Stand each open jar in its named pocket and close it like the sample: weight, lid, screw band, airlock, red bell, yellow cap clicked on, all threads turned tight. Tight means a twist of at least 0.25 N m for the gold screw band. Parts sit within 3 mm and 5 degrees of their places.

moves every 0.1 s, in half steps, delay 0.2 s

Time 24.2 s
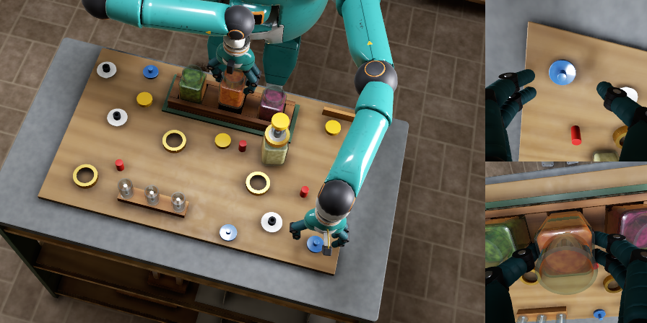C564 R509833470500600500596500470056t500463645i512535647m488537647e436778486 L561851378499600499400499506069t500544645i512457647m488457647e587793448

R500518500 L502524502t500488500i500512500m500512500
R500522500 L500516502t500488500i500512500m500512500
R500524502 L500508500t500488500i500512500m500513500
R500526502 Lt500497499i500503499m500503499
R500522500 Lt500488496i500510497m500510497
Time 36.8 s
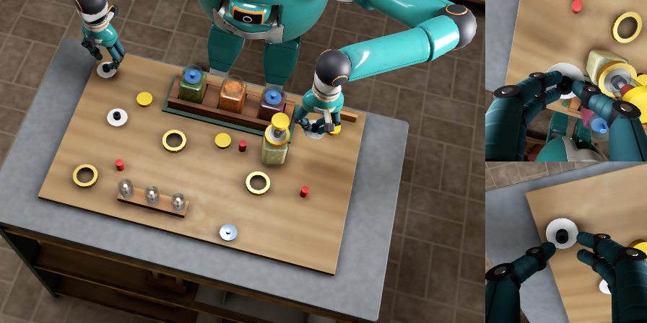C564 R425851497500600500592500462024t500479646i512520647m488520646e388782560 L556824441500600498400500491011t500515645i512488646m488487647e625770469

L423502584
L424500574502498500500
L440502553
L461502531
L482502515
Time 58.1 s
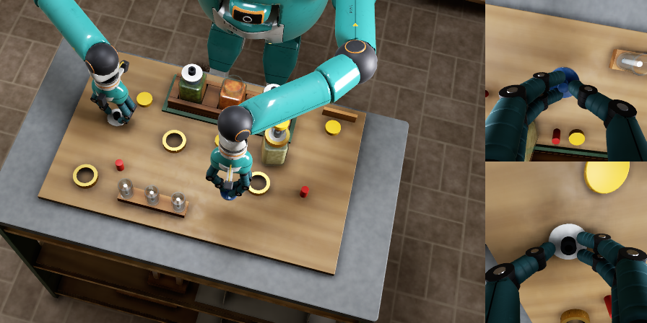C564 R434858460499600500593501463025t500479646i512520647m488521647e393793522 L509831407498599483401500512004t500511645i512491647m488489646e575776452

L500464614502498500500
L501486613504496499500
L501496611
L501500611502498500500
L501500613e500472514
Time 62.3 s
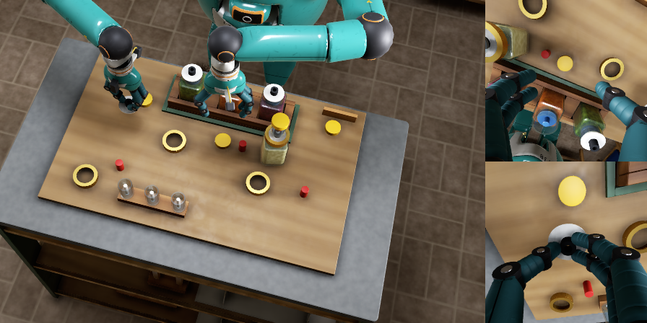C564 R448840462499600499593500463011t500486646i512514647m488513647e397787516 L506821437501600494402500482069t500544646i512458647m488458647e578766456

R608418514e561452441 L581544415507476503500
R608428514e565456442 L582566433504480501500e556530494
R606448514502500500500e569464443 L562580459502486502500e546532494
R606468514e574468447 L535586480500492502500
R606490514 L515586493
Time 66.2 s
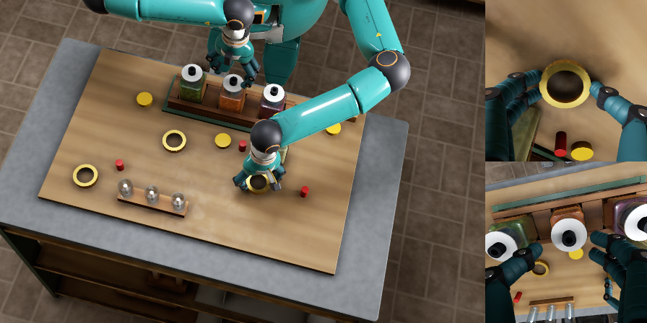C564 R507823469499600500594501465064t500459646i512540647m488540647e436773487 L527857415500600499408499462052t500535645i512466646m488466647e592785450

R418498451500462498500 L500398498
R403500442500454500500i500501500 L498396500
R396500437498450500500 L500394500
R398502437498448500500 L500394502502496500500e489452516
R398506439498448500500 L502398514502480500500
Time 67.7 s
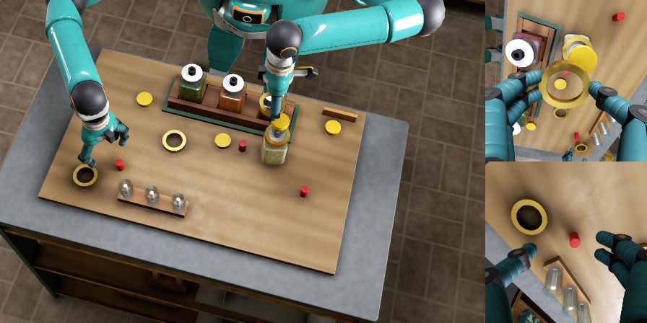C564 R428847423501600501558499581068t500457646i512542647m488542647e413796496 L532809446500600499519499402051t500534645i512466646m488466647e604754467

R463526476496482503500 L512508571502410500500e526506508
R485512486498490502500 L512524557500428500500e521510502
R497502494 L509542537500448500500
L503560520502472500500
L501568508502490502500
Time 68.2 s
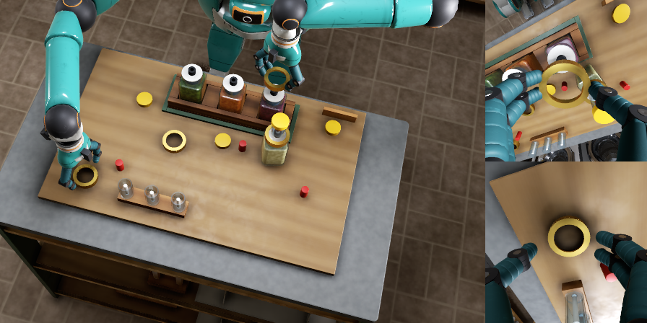C564 R419854418500600500544500590068t500457646i512542647m488542647e417800492 L535814462500600499580499440051t500534645i512466646m488466647e609754470

L500554502
L500534500500500500500
hold
L500504502
L500500500
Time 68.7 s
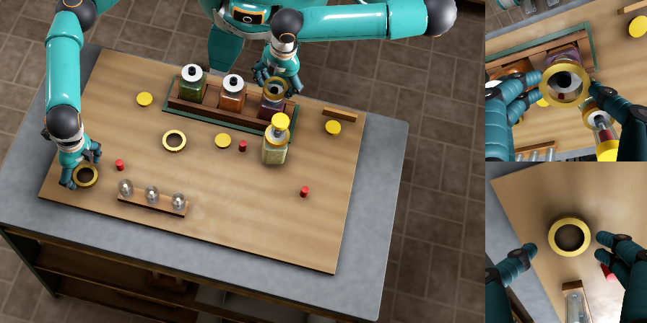C564 R419854417499600500544501590068t500457646i512542647m488542647e417800492 L535826463500600499583500444051t500534645i512466646m488466647e609757467

hold
hold
R502508502 L500504500
R503516504500500498500 L500510502
R501524504 L500512502
R500528502 L500512500
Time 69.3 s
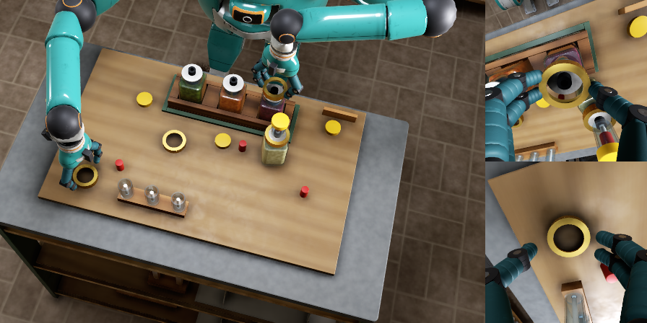C564 R419855418500600500544500590068t500457646i512542647m488542647e417801493 L535827464500600499583500444051t500534645i512466646m488466647e609758467

R500524502500502500500e498504500 L500514500
R502516500 L500514500
R500506498 L500512500
L500508500500504500500
R500500500 L500504500500522500500
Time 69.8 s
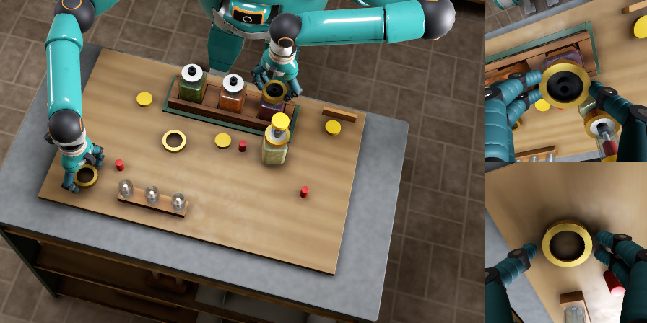C564 R420860418500600500545500589068t500457646i512542647m488542647e416802493 L535831464500600499583500444051t500534645i512466646m488466647e608759466

L500502500500548502500
L498502500500576502500e503510495
L498502500500600500500
L498502500500610500500
L498502500500612500500e502518489
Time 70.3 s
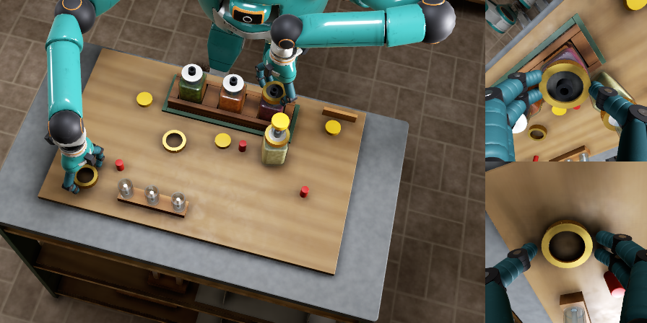C564 R420860418500600499545500589068t500457646i512542647m488542647e416803493 L535831463499600499543500410051t500534645i512466646m488466647e609761465

L498502500500610502500
L498502502500612502500
L498502502500612500500e499514492
L498502502500612500500
L498502502500610500500
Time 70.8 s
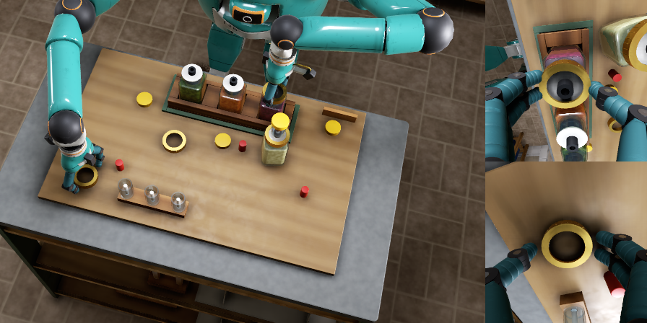C564 R420861418500600500545500589068t500457646i512542647m488542647e416803493 L535831463499600500443500418051t500534645i512466646m488466647e610766462

L498502502500610502500e499516492
L498502502500612502500
L500502502500612500500
L500502502500612500500e499516492
L500502502500610502500
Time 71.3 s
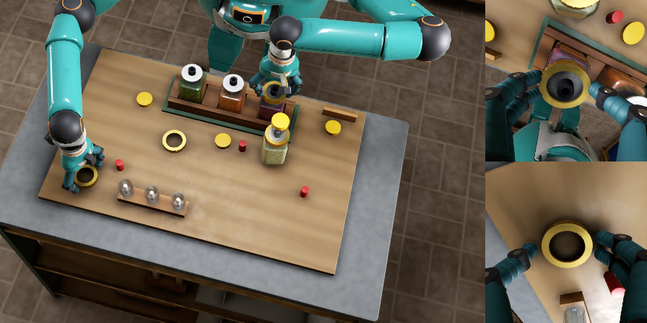C564 R420860418500600499545500589068t500457646i512542647m488542647e416802493 L535831464500600501400500507051t500534645i512466646m488466647e609771460

L500502502500610502500
L500502502500612500500e497514492
L500502502500612500500
L500502502500610502500
L502502500502610502500e503516495
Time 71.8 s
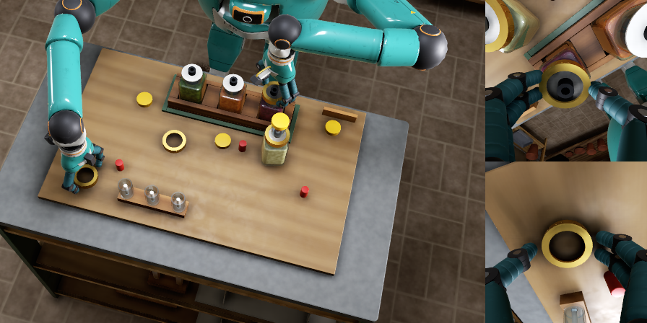C564 R420860418500600499545501589068t500457646i512542647m488542647e416802493 L535831464501600500455500589051t500534645i512466646m488466647e609775458

L500502500502612500500
L500502500500612500500
L500502500500612502500e501516496
L500502500500612502500
L500502498500606500500
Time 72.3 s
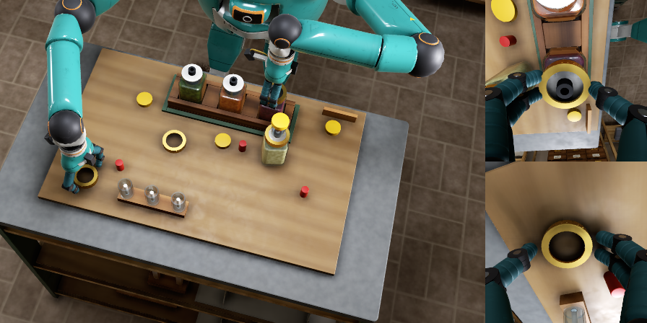C564 R420860418500600499545500589068t500457646i512542647m488542647e416802493 L535832464501600499554500584051t500534645i512466646m488466647e609780456

L500502498500588500500
L500502500500564500500e500508498
L500502500500534500500
hold
hold
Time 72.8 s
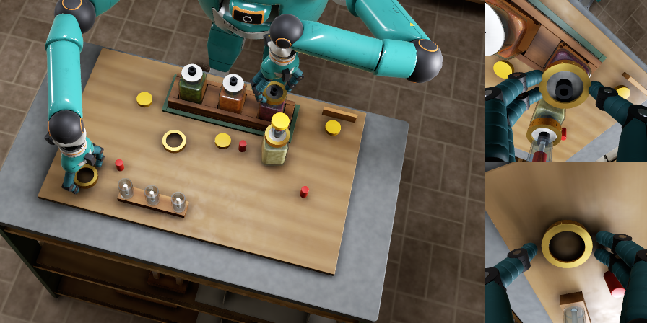C564 R420860418500600499545500589068t500457646i512542647m488542647e416802493 L536832464500600499595500530051t500534645i512466646m488466647e609783456

R500502500t500504500i500496500m500496500 Lt500485497i500512498m500513498
R500504500t500505500i500495500m500495500 L498500500t500495499i500504499m500504499
R500504500 Lt500501500i500499500m500499500
Rt500505500i500495500m500495500 L500500500500496500500t500502500i500498500m500498500
Rt500505500i500495500m500495500 L500500500500478500500t500503500i500496500m500496500
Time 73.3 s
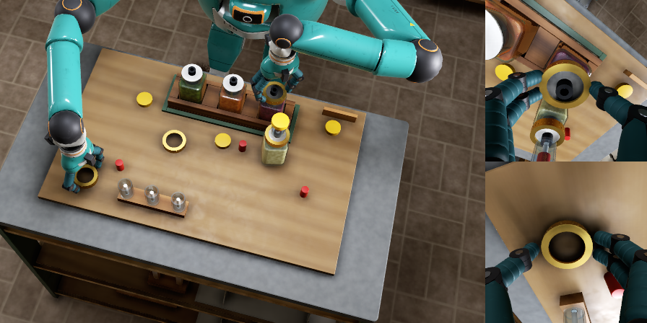C564 R420861418500600499545500589061t500461646i512538647m488538647e416803493 L535832464500600499596500530053t500536645i512466646m488466647e609783455

Rt500505500i500495500m500495500 L500500500502452500500t500503500i500496500m500496500
Rt500505500i500495500m500495500 L498498500502422500500t500506500i500493500m500494500e497484505
R500498500t500504499i500497499m500497499 L500498500500400498500i500495500
R500488502500498500500t500512497i500492498m500491498 L500498500500392498500m500497500
R505474505500496500500t500519495i500486497m500486497 L500500500500390500500e505482507
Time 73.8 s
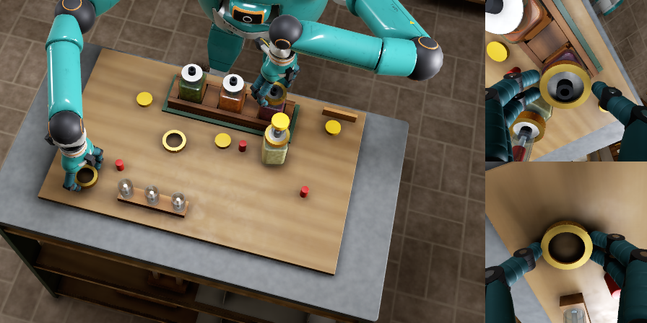C564 R420861418500600499545500589054t500464646i512535647m488535647e416803493 L535831464501600500567500575065t500541645i512459646m488459647e609780456

R519452517500490500500t500521494i500485497m500484497 L498500500500390500500
R534430531500480500500t500521494i500484497m500483496 L498500502500390500500
R553416550500468500500 L498500502500390500500e503482508
R570410565502460500500t500520495 L500500500500388500500
R578408574502454500500 L500498500500390498500
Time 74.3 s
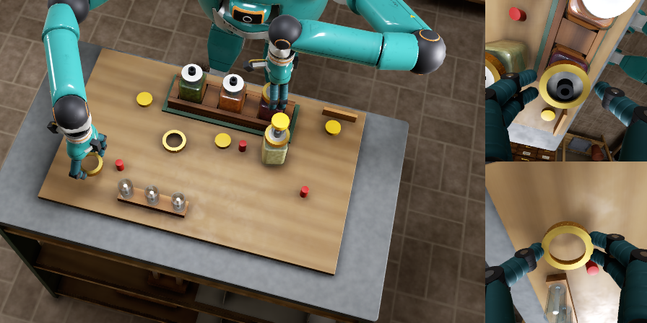C564 R427846424500600499531501595051t500466645i512534646m488534646e411796498 L535832464500600501470499596067t500543645i512458646m488459647e609776458

R582408575502452500500e486452525 L500498498500390498500e499482506
R582414577502450500500 L500502498500390498500
R582422577502450500500 L500500500500390500500
R582442575502452500500 L500500500500390500500e502480510
R584462575502452500500 L500500498500388498500
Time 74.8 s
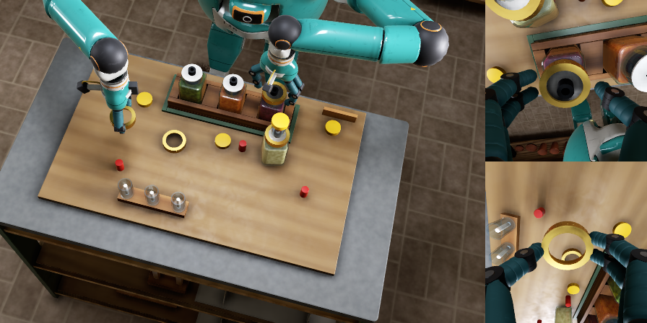C564 R449823445499600499487501599051t500466645i512534646m488534646e407785504 L535831464500600501403500524067t500543645i512458646m488459647e609772459

R584482577504450499500 L500500498500388498500
R584496577504450499500e513492492 L500500500500390500500
R584500575502452498500e516492487 L502500500500390500500
R580500573502454498500e523492480 L502500500500390498500e500480510
R568502563502460500500e524496477 L502500500500390498500
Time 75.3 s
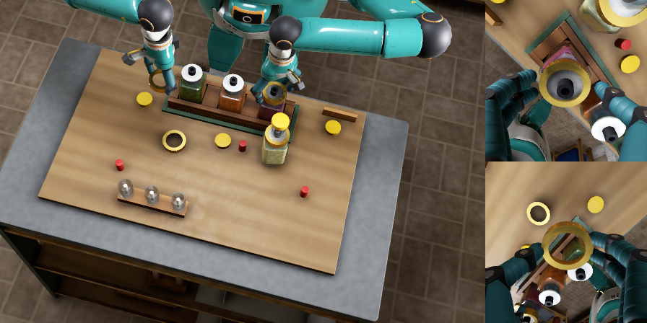C564 R471817465499600499444501583051t500466645i512534646m488534646e410781502 L535831464499600500430500428067t500543645i512458646m488459647e610767462

R555500549502468500500e525494479 L500498500500388498500
R536506530502478500500 L500502500500388498500
R517516515502488498500 L500502500500394500500
R505528505 L500498500500414500500
R502538502 L502500500500436500500
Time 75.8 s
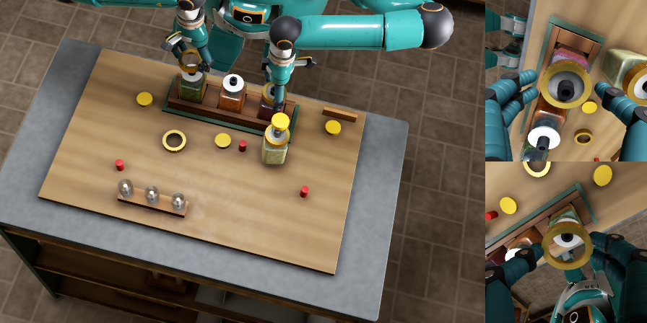C564 R484819476500600499425500566051t500466645i512534646m488534646e415781498 L535831464499600500525500403067t500543645i512458646m488459647e609762464

R502534500 L500500500500466500500
R500524500 L500500500500488500500
R500512500
hold
R500500500
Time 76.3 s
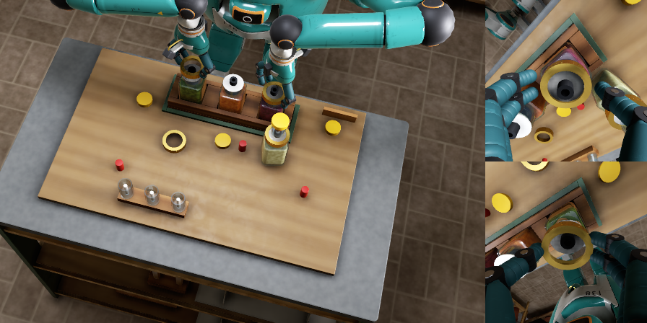C564 R484826476500600500425500566051t500466645i512534646m488534646e414785497 L535831464499600500553500415067t500543645i512458646m488459647e609762465

hold
Lt500496500i500504500m500504500
R498504498502500498500 L502500498t500495500i500505500m500505500
R498510498504500497500 Lt500495500
R498512500 Lt500495500i500505500m500505500
R500512500 Lt500495500i500505500m500505500
R500514500 Lt500495500i500505500m500505500
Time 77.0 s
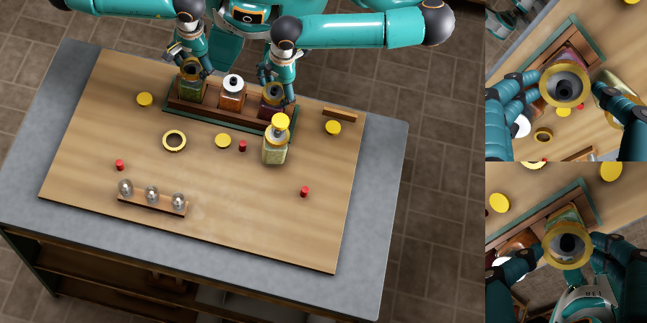C564 R484828476501600501425500566051t500466645i512534646m488534646e413787497 L535831463499600500553500415058t500538645i512463646m488463647e609762465

R500514500 Lt500495500i500499500m500500499
R500512500 Lt500493499i500505500m500505499
R500508500500504500500 L500500498500504500500t500486497i500511498m500511498
R500504500500524500500 L500500500500524500500t500480495i500517497m500517497e498496502
R500502500500548500500e495486507 L500500500500550500500t500481495
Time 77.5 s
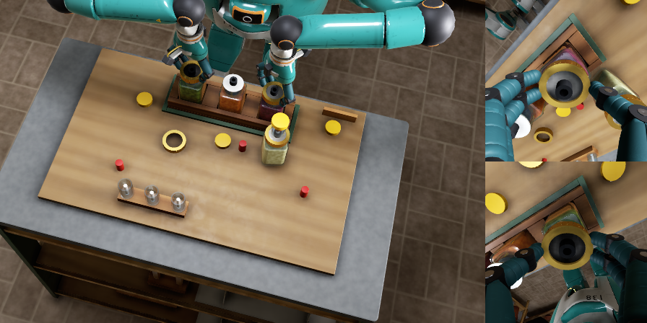C564 R484831476501600501425500567051t500466645i512533646m488534646e413788497 L536831463499600500552500414052t500534645i512464647m488465646e609762465

R500502500502576500500 L498500500500578500500t500480495i500517497m500517497
R500502498502598500500 L498500500500600500500
R498502498500608500500 L498500500500612502500e503516491
R498502500500610502500 L498500500500614502500
R498502500500610502500e499478506 L498500500500614502500
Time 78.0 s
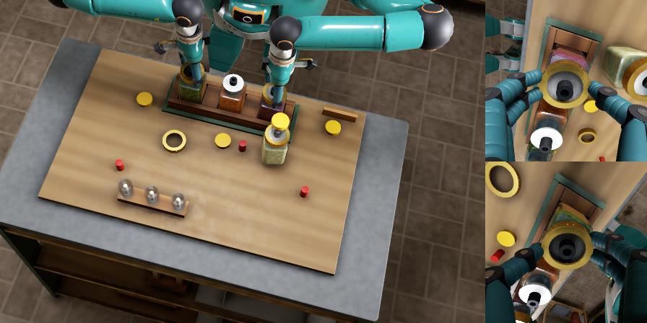C564 R483831476503600500489500599051t500466645i512534646m488534646e412784499 L535832463500600500479500402051t500534645i512466646m488466647e609765463

R498502500500612500500 L500500500500614500500
R498502500502612500500e499480508 L498500500500614500500
R498502500502610500500 L498500502500614502500
R500502500502610502500 L500500502500614502500e503514495
R498502500502612502500e503478506 L500500502500614502500
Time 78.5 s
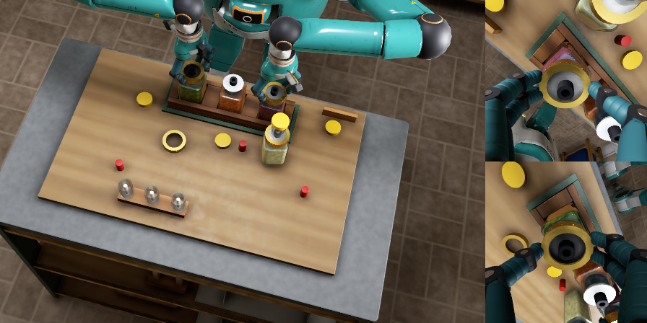C564 R483832476501600498580500560051t500466645i512534646m488534646e412779501 L535832463500600501404500471051t500534645i512466646m488466647e610770460

R498502500500612500500 L500500502500614500500
R498502500500610500500 L500500500500614500500
R498502500500610500500e505480505 L500500500500614502500e499516494
R498504500502612500500 L500500500500614502500
R500504502502612500500 L500500502500614502500
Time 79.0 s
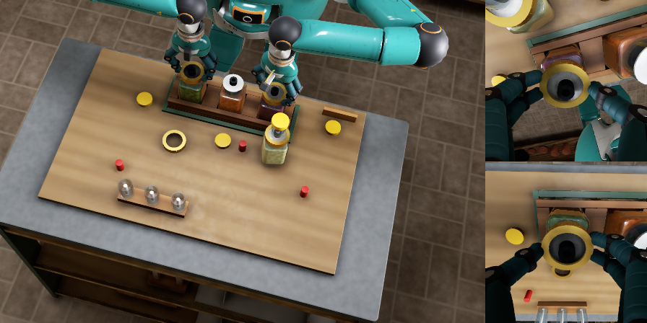C564 R483832476499600498593500462051t500466645i512534646m488534646e413773502 L535832464500600501428500569051t500534645i512466646m488466647e609774459

R500502500500610502500e507478505 L500502500500614500500e499514494
R498504500500610502500 L500502500500614500500
R498502500500612500500 L502500500500614502500
R498502500502612500500e505480507 L502500500502614502500e501516496
R500504500502610500500 L500500500500610500500
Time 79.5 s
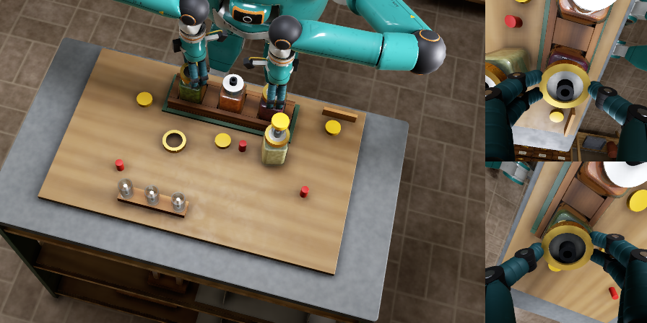C564 R483832477498600499515500401051t500466645i512534646m488534646e415768503 L535832464500600500526500597051t500534645i512466646m488466647e609779457

R500504500500610502500 L500500500500590500500
R500504500500612502500e505480507 L500500500500566500500
R498504500500612500500 L500500500500536500500
R498504500500606500500 L498500502502514500500
R498504500502588500500
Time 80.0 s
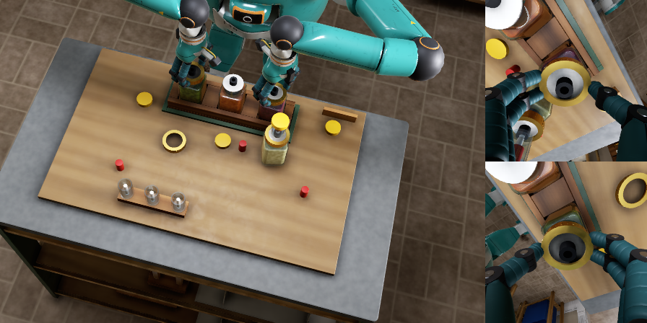C564 R484832476499600501423500437051t500466645i512533646m488534646e417763505 L536832463500600499581500558051t500534645i512465647m488467647e609782456

R498502500502564500500e503486508
R498502500500534500500
hold
hold
Rt500515497i500488498m500487498 Lt500484496i500513498m500511498
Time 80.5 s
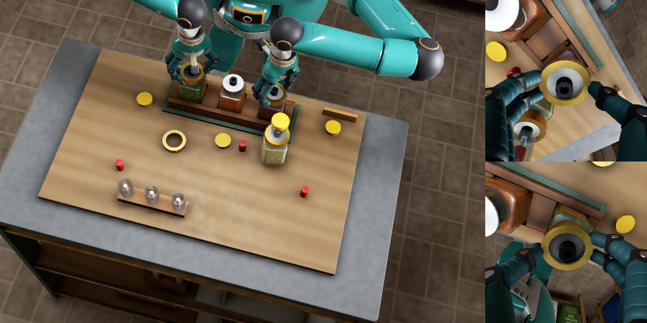C564 R484832476500600502402500481051t500466645i512533646m488534646e418760507 L536832463501600500582500558051t500534645i512465647m488467647e609782456

Rt500505499i500496499m500496499 Lt500495499i500504499m500504499
Rt500499500i500501500m500501500 Lt500501500i500499500m500499500
R498500500500496500500t500498500i500502500m500502500 L496496503t500502500i500498500m500498500
R500500502500476500500t500497500i500504500m500504500 L498484502t500503500i500496500m500498500
R500500502498452500500t500497500i500505500m500505500 L498470498t500504500i500495500m500497500
R500500502498422500500t500494500i500506500m500506500 L490454488500492500500t500507500i500495500m500494500
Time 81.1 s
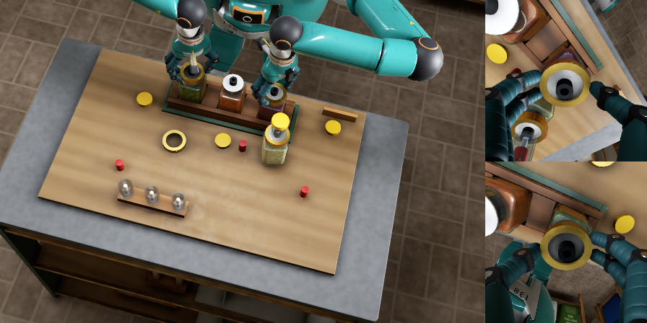C564 R484832476500600502403500474056t500463645i512535646m488536646e417761507 L536831464501600500583499556056t500536646i512463647m488464647e609781456

R500498500498400498500e493516495 L477446474502480502500e480472501
R498500500498392498500t500497500 L457460451503464504500t500503500e462478494
R498500500498390498500 L439482429503448504500t500501500e449490487
R498500500498388498500 L426496411505436505500
R500498500499388496500e489518498 L418500405503430508500
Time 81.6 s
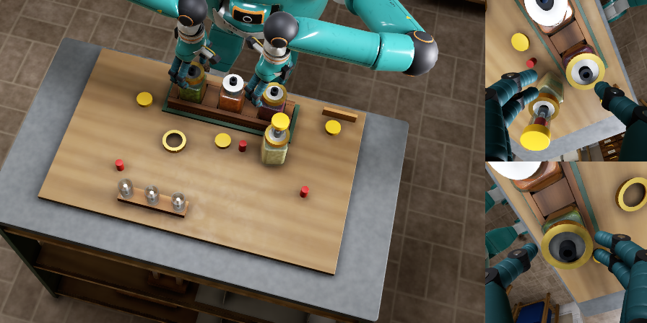C564 R483832477499600499459499409067t500457645i512541646m488541646e415765505 L527820454498600502566500575067t500543646i512459647m488459647e601777455

R500498500500388498500 L418506403501426508500
R498500500500388498500 L416512405501426508500
R498502500500388500500 L416526405499426508500
R498500498500390500500e495516495 L416540403497426509500
R500500498500388498500 L416554403495426509500
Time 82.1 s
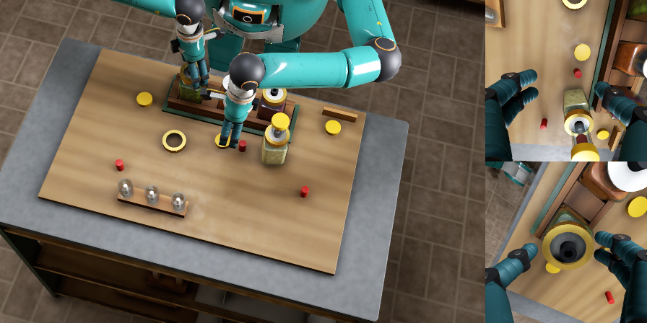C564 R483832477501600500558499419067t500457645i512541646m488541646e413772504 L505823428490599502504499600067t500543646i512459647m488458647e580779451

R502500498500390498500 L417560407493428509500
R500500498498398500500e501516492 L427554419493438509500
R500500498498406500500 L437548430495446507500
R502500500500404500500 L449538442495456505500
R500500500500398500500e499518492 L462530458494468503500
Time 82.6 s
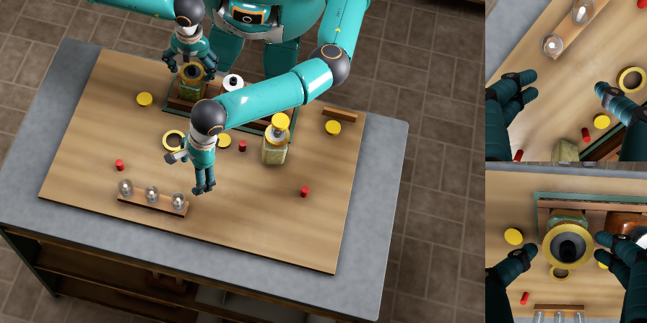C564 R483832476501600500600499503067t500457645i512541646m488541646e413776502 L485836405485599491446499584067t500543646i512459647m488458647e553787453

R500500500500392498500 L479518473494482503500
R502500500500388498500e501514494 L490508490496492501500
R502502500500388500500
R502500500498388500500
R502500500498390498500
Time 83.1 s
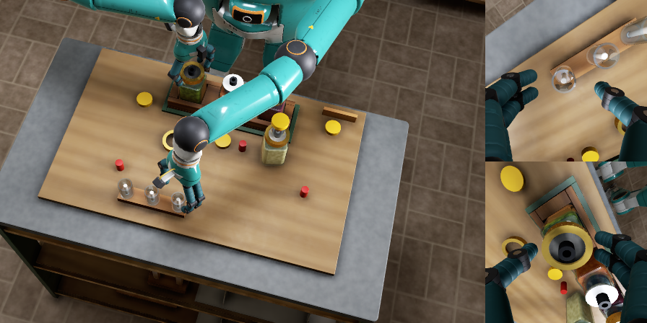C564 R483832476500600501551499586067t500457645i512541646m488541646e413781499 L480840398486598486433501574067t500543646i512459647m488458647e542791458

R502500500500388500500e503516491
R500500500500400500500
R500500500500424500500
R500500500500452500500
R500500500500478500500 L500500500
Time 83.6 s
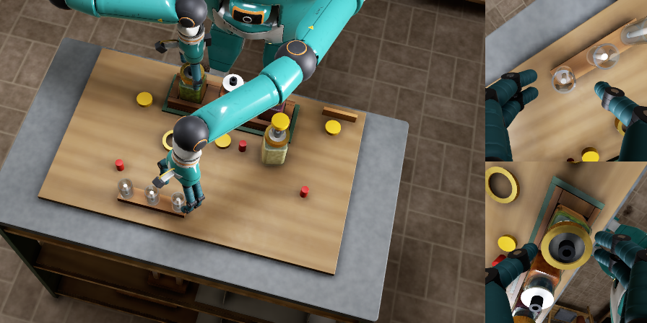C564 R483832476499600501463499593067t500457645i512541646m488541646e414786497 L480840398486598486433501574067t500543646i512459647m488458647e542791457

hold
hold
Rt500504500i500496500m500496500 L502512500t500496500i500504500m500504500
R500502500t500505500i500495500m500495500 L502526500502500502500t500488500i500512500m500512500
Rt500505500 L502538500t500488500
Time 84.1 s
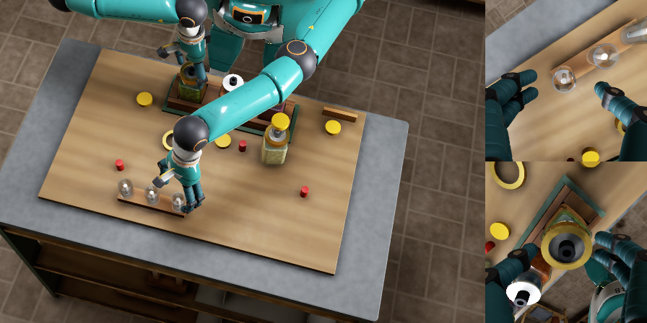C564 R483832476499600501454499589066t500458645i512541646m488541646e414787497 L480841398486598486433501574066t500542646i512459647m488459647e542791457

Rt500505500i500495500m500495500 L500540498t500497500i500503500m500503500
Rt500505500i500495500m500495500 L500534500t500490498i500508499m500508499
Rt500505500i500495500 L500524500t500497500i500502500m500502500
Rt500501500i500499500m500500501 L500512500t500490498i500508499m500508499
R500500500500504500500t500508499i500495500m500495500 L500506500t500502500i500500501m500501500
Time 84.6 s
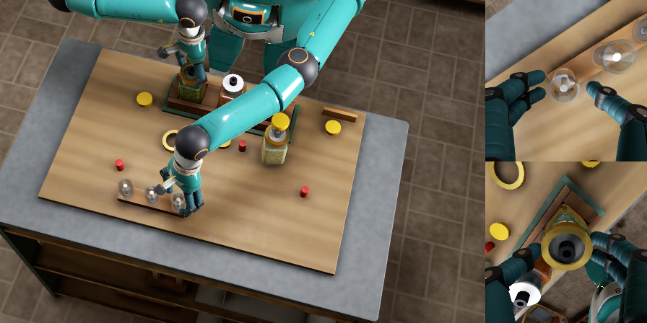C564 R483832476499600501454499589054t500464645i512535646m488535646e414787497 L480850398485598487433500574041t500529645i512471646m488471646e544796456

R500500500500522500500t500516496i500489498m500489498 Lt500502500i500499500
R500500500500544500500t500521495i500485497m500484497 Lt500504501m500498500
R500500500500572500500i500485497e499484506 Li500499500
R500500500500594500500t500521495i500483497m500483497
R498500500500602500500
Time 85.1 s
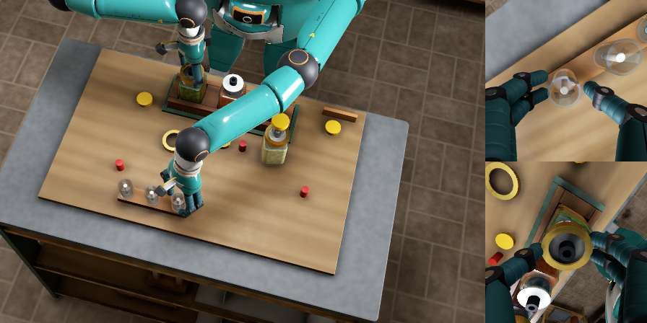C564 R483832476499600501484499599051t500466645i512534646m488534646e413785498 L480851398485598487433500574041t500530645i512471646m488472646e544796456

R498500500500604500500t500520495e495480509
R498500500500606502500
R498500500502606502500
R498500500502604500500e498480511
R498500500500604500500
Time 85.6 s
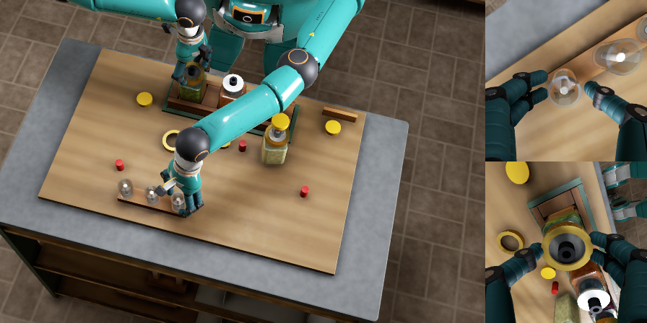C564 R483832476500600501573499569051t500466645i512534646m488534647e413781500 L480851398485598487433500574042t500530645i512471647m488471646e544796456

R498500500500606500500
R500500500500604500500
R500500500500604500500e501480508
R498500500500606500500
R498502500502604500500
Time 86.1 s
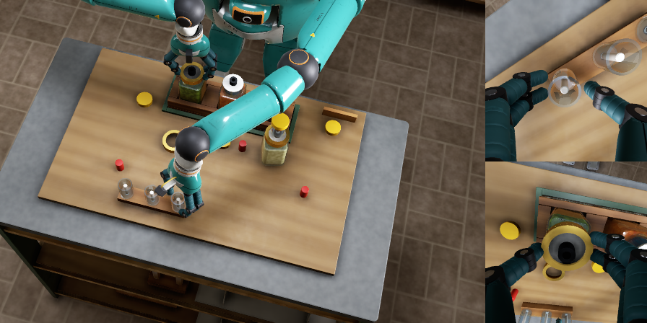C564 R483832476501600500598499479051t500466645i512534646m488534647e413776502 L480851398485598487433500574042t500530645i512471647m488471646e544796456

R500502502502604502500e501478508
R500500502500606502500
R500500500500604502500
R500502500500604500500
R500502500500604500500e505480507
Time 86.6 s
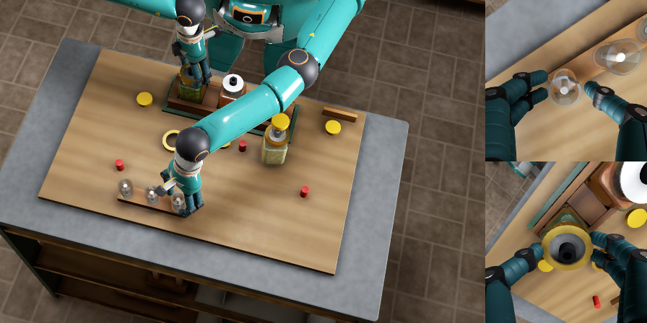C564 R483833477501600499537499407051t500466645i512534646m488534647e413770504 L480851398485598487433500574042t500530645i512471647m488471646e544796456

R500500500500606502500
R500502500502606502500
R500502500502604500500e507480507
R500502500500600500500
R500500500500584502500
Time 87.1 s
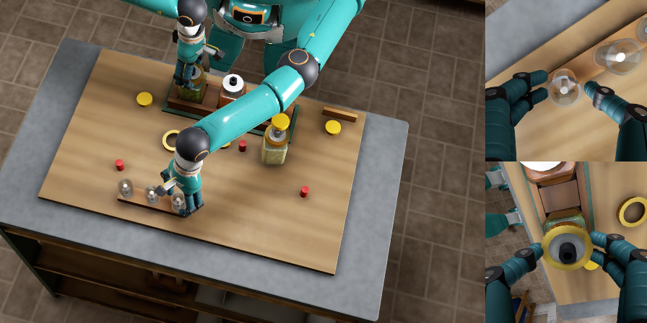C564 R484833476500600499444499417051t500466645i512534646m488534647e415765505 L480851398485598487433500574042t500530645i512471647m488471646e544796456

R500500500500562502500
R500500498500534500500
hold
hold
hold
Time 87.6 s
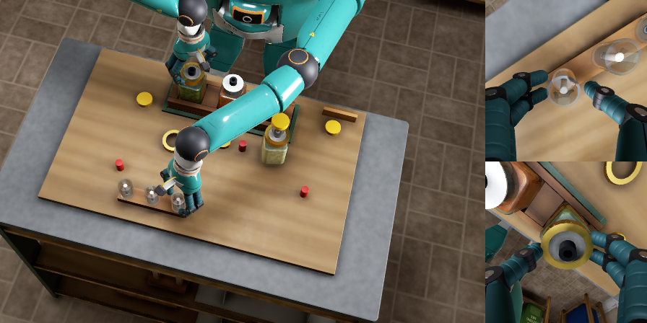C564 R484833477499600499413499451051t500466645i512534647m488533647e416763506 L480851398485598487433500574042t500530645i512471647m488471646e544796456

Rt500516497i500488498m500488498 L500502500t500496500i500504500m500503500
R500498498t500505499i500496499m500496499 Lt500495500i500505500m500504500
Rt500499500i500501500m500501500 Li500505500
R500496498t500498500i500502500m500502500 L500502500t500495500i500505500m500504500
R502484500t500497500i500504500m500503500 Lt500496500i500505500m500504500
R502472498t500497500i500505500m500504500 Lt500496500i500505500m500504500
